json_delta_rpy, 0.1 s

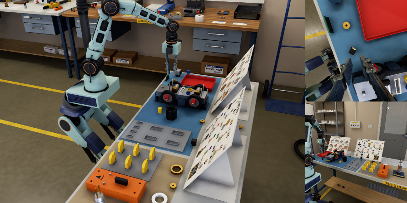R 436 212 122, 0 -1 -100, 100 0 0, 24. Base. Camera 922 -1273 848, -33 79 -51, 93 37 -3

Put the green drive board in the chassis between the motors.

{"arm": {"position": {"x": -9.0, "y": 19.5, "z": -8.1}}}
